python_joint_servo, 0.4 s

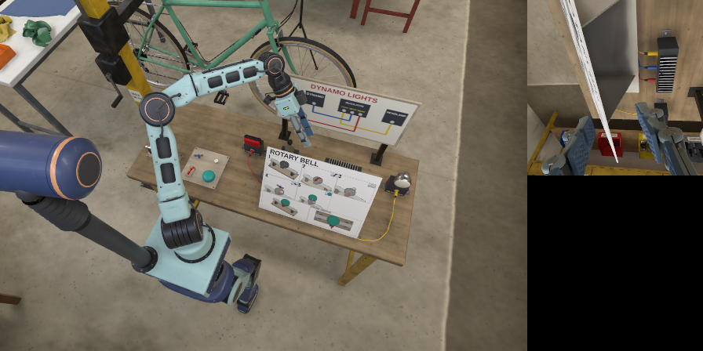R joints -34 45 -82 87 15 72 39, 465 -275 1194, -18 -52 -84, 96 8 -26, 52. Torso joints 399. Base. Camera -160 -368 2066, 44 19 -88, 33 -94 -4
arm.servo_j([-0.590, 0.793, -1.436, 1.513, 0.255, 1.254, 0.672])
arm.gripper.move(0.052)
torso.move(0.399)
base.move(0.000, 0.000, 0.000)

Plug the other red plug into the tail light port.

arm.servo_j([-0.675, 0.587, -1.472, 1.543, 0.399, 1.370, 0.704])
